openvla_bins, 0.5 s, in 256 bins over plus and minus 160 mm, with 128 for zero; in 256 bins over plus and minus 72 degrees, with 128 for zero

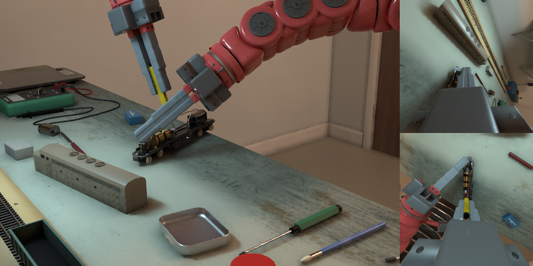R -66 -77 818, 31 94 17, -77 15 63, 10. L -84 0 752, -76 65 -7, -64 -76 -14, 0. Camera 1140, -3 -95 -32

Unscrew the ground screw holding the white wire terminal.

128 128 128 125 117 126 2 128 128 128 128 128 128 0
